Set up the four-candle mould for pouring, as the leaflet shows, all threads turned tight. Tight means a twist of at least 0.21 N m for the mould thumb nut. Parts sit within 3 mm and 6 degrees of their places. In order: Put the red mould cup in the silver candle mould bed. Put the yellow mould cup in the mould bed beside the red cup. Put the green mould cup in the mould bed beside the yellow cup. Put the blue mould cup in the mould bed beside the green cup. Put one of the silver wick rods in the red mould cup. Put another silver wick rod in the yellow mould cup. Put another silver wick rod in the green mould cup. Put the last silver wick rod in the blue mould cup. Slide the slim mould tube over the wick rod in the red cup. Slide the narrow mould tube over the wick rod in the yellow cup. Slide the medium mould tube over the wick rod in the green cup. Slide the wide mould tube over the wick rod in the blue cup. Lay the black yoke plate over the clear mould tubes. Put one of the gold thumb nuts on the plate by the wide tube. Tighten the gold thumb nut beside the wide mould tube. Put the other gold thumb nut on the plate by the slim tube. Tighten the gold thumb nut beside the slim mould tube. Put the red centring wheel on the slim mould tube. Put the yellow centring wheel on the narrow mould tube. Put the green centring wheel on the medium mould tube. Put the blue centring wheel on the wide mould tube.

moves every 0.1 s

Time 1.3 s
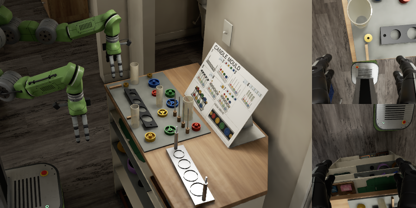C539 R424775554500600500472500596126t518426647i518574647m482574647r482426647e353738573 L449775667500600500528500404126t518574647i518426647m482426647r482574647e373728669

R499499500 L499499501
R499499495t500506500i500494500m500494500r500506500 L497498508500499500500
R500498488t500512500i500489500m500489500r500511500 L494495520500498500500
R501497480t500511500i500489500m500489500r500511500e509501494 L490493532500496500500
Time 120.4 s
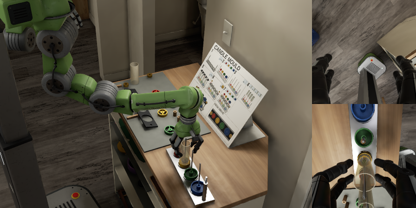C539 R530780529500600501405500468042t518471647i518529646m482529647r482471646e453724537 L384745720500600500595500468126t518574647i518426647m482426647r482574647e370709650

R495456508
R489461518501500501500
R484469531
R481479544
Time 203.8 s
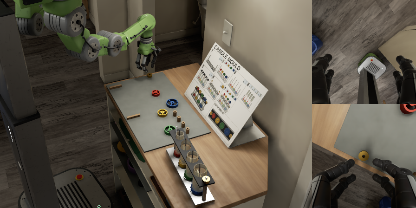C539 R488790691500600500441500419036t518474646i518526647m482526647r482474647e448719625 L385745755500600500595500468126t518574647i518426647m482426647r482574647e370710684

R500506499
R501516498
R501523497
R501523497
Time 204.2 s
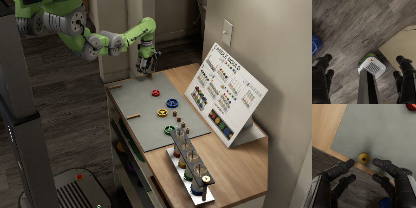C539 R488796691500600500441500419036t518474646i518526647m482526647r482474647e449720626 L385745755500600500595500468126t518574647i518426647m482426647r482574647e370710684

R501516498
hold
hold
hold
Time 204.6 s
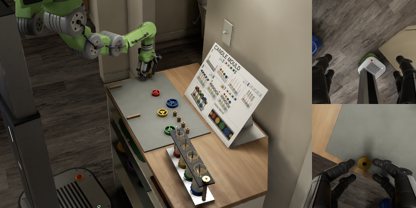C539 R488801691500600500441500419036t518474646i518526647m482526647r482474647e450721626 L385745755500600500595500468126t518574647i518426647m482426647r482574647e370710684

R499499498
Rt500505500i500494500m500493500r500506500
Rt500511500i500488500m500488500r500512500
Rt500506500i500495499m500495499r500505499
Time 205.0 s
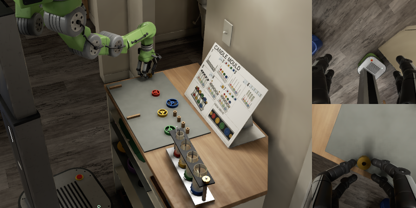C539 R488801691500600500441500419026t518479646i518521647m482520647r482479647e449721626 L385745755500600500595500468126t518574647i518426647m482426647r482574647e370710684

Rt500503499i500494498m500494498r500506498
Rt500505497i500489495m500492496r500508496
Rt500506497i500488496m500491496r500509496
R499494498t500508497i500488496m500492497r500508497
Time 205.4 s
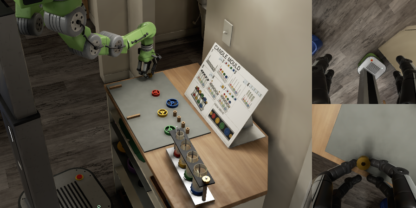C539 R488801691500600500441500419023t518480646i518519646m482511643r482489643e449721626 L385745755500600500595500468126t518574647i518426647m482426647r482574647e370710684

R499486498500499500500i500489497m500496499r500504499
R504479490
R511475475
R516474459
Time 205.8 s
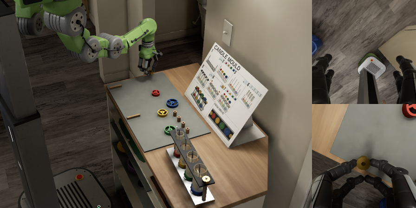C539 R490793687500600500442501419023t518480646i518519646m482508643r482492643e449722621 L385745755500600499595500468126t518574647i518426647m482426647r482574647e370710684

R519473449
R521474444
R522475442
R522477441
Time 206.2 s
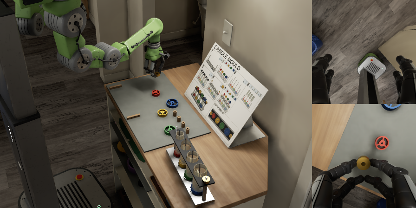C539 R499782665501600501442501419022t518480646i518519646m482508643r482492643e447725606 L385745755500600499595500468126t518574647i518426647m482426647r482574647e370710684

R520478441
R519479440
R518480439
R517481439
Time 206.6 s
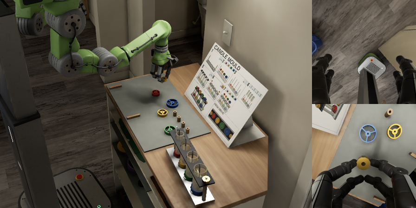C539 R507774640500600501442501419022t518480646i518519646m482508643r482492643e445724594 L385745755500600499595500468126t518574647i518426647m482426647r482574647e370710685

R515482439
R512482439
R511482440
R509482440
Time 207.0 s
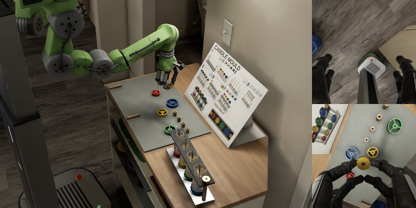C539 R513766616500600501442501419022t518480646i518519646m482508643r482492643e443721585 L385745755500600500595500468126t518574647i518426647m482426647r482574647e370710685

R508482439
R506483438
R505484439
R504486438e501494486
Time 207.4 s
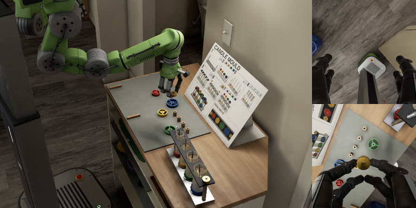C539 R516759591500600501442501419022t518480646i518519646m482508643r482492643e442716578 L385745755500600500595500468126t518574647i518426647m482426647r482574647e370710685

R503488439e503497487
R502494441499501500500
R502501444
R501511451
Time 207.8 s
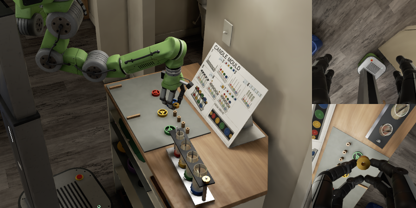C539 R517756566500600501441501419022t518480646i518519646m482508643r482492643e443715572 L385745755500600500595500468126t518574647i518426647m482426647r482574647e370710685

R500521460499499500500
R500522474
R500512488
hold
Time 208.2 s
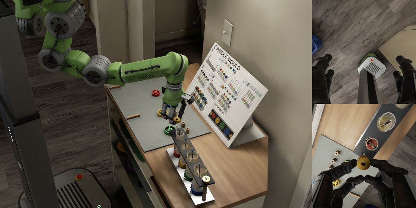C539 R517764555500600501442501419022t518480646i518519646m482508643r482492643e444718569 L385744754500600500595500468126t518574647i518426647m482426647r482574647e370710685

hold
hold
hold
hold
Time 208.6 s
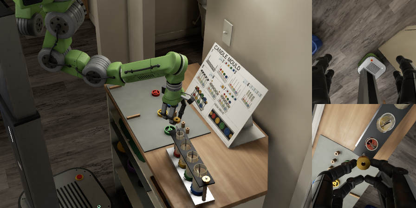C539 R517763555500600500442500419022t518480646i518519646m482508643r482492643e444718570 L385745755500600500595500468126t518574647i518426647m482426647r482574647e370710685

R499500500
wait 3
R499505499
R499511498500500501500
R499513498
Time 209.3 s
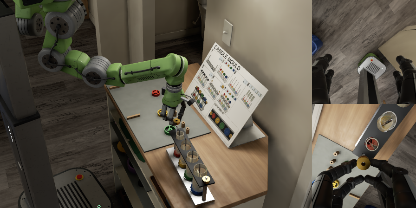C539 R517766555499600500441500419022t518480646i518519646m482508643r482492643e444719570 L385745755500600500595500468126t518574647i518426647m482426647r482574647e370710685

R500512498
R500512499
R499511499500501500500
R499510500500506500500
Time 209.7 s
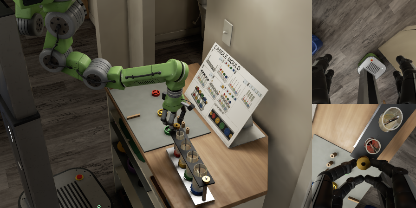C539 R517771555499600500441500419022t518480646i518519646m482508643r482492643e444722570 L385745755500600500595500468126t518574647i518426647m482426647r482574647e370710685

R500508501500512500500
R501505502500518499500
R502502502500523499500
R502500502500526500500
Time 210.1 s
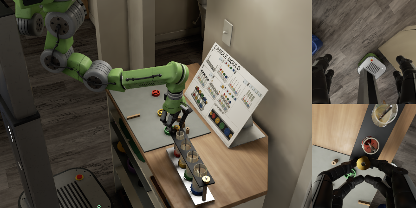C539 R518774555499600501423500436022t518480646i518519646m482508643r482492643e444724570 L385745755500600500595500468126t518574647i518426647m482426647r482574647e370710685

R502500501500526500500
R502500501500523500500
R501500501500518500500
R500500500500510500500
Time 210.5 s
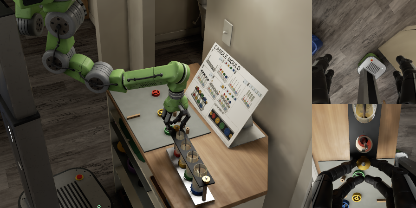C539 R519774556499600500407500464022t518480646i518518646m482508643r482492643e445726570 L385745755500600500595500468126t518574647i518426647m482426647r482574647e370710685

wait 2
Rt500506498i500492497
Rt500502499i500497499
Rt500499500i500501500m500501500r500499500
Rt500499500i500501500m500502500r500498500
Rt500498500i500502500m500503500r500497500
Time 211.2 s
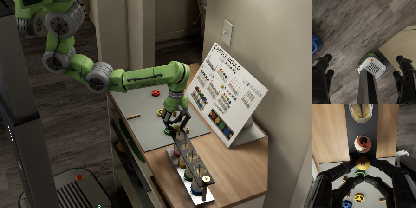C539 R519774556499600500406500467025t518478646i518520646m482508643r482491643e445726570 L385745755500600500595500468126t518574647i518426647m482426647r482574647e370710685

Rt500498500i500503500m500503500r500497500
Rt500498500
Rt500499500i500502500m500505501r500495501
R500499500t500501500m500509503r500491503
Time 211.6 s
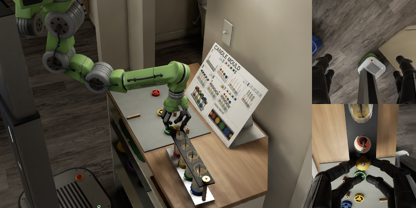C539 R519774556499600500406500467030t518476646i518522646m482512643r482488643e445726570 L385745755500600500595500468126t518574647i518426647m482426647r482574647e370710685

R504498502i500501500m500510503r500491503
R508497505499499500500m500508502r500493502
R507498510m500505501r500495501
R503499515t500499501r500497501
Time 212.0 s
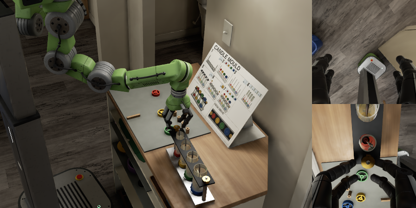C539 R522773558499600499406499466036t518477646i518529648m482522646r482479646e447725570 L385745755500600500595500468126t518574647i518426647m482426647r482574647e370710685

R504499514i500493499
R504499510i500491498
R493499501i500491498
R480499493i500490498
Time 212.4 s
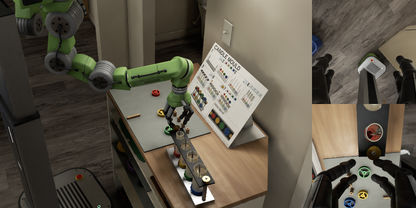C539 R522773563499600499406499466032t518476647i518524646m482523646r482477646e447726571 L385745755500600500595500468126t518574647i518426647m482426647r482574647e370710685

R472500489
R472500489i500501500
R486499493i500503501
R503499496
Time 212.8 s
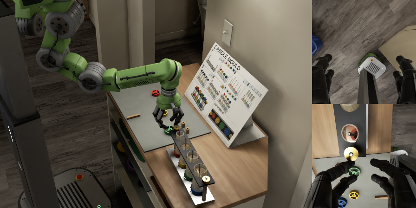C539 R512773559500600500406500466031t518474647i518521646m482523646r482477646e438727571 L384744755500600500595500468126t518574647i518426647m482426647r482574647e370710684

R512500492t501503499i500502501
R513500486t501502499
R509500479i500501500
R506501477t502505499
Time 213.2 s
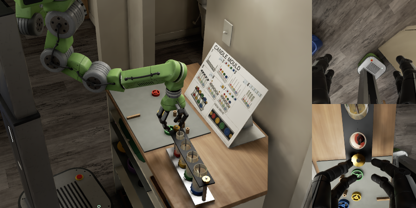C539 R517773556499600500406499465036t518471648i518523647m482523646r482477646e443726570 L385745756500600499595500468126t518574647i518426647m482426647r482574647e370710685

R513500488t502508498
R521500502t501509498
R515499512t500503499
R501499517t499499501
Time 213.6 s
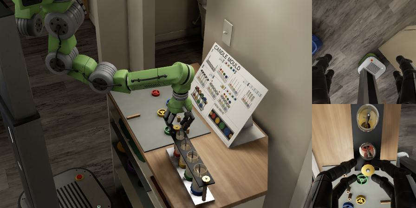C539 R523773554499600500406499466029t519479646i518524647m482523646r482477646e449725569 L385744754500600500595500468126t518574647i518426647m482426647r482574647e370710684

R494499519t499498501e491500506
R496499520e494500506
R502499516t500499500i500492498e500500504
R504499510i500491498e503500502
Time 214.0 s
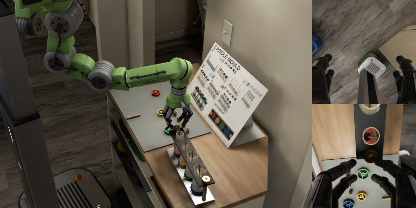C539 R522773562499600499406499466035t518477647i518528647m482523646r482477646e448725571 L384745755500600500595500468126t518574647i518426647m482426647r482574647e370710685

R494499500i500491498e493501501
R480500492i500493499e481503500
R472500489
R472500489i500501501
